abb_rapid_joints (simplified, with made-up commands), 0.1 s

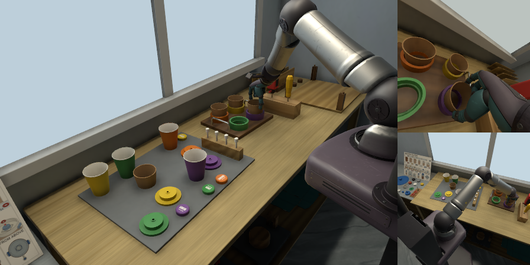R joints 5 65 -24 69 -112 -21 123, 718 -197 88, 0 -1 -100, 98 -21 0, 47, tips 15 5 124, 15 88 126, 6 45 63, -10 42 56, -22 42 51. Torso joints 732. Base. Camera -215 655 645, 76 -43 -49, -52 -85 -5
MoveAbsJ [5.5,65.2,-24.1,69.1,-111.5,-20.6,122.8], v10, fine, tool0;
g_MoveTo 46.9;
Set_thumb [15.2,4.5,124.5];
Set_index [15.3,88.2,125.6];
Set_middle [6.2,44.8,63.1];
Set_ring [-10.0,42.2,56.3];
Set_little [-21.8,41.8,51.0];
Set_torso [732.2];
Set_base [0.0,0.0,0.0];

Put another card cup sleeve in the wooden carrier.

MoveAbsJ [5.8,65.9,-23.3,68.9,-110.7,-19.9,121.7], v50, fine, tool0;
g_MoveTo 31.8;
Set_thumb [15.1,14.3,124.7];
Set_index [15.8,78.4,125.7];
Set_middle [6.2,44.8,63.0];
Set_ring [-10.1,42.4,56.2];
Set_little [-21.5,41.9,50.8];
Set_base [-0.1,-0.1,0.0];
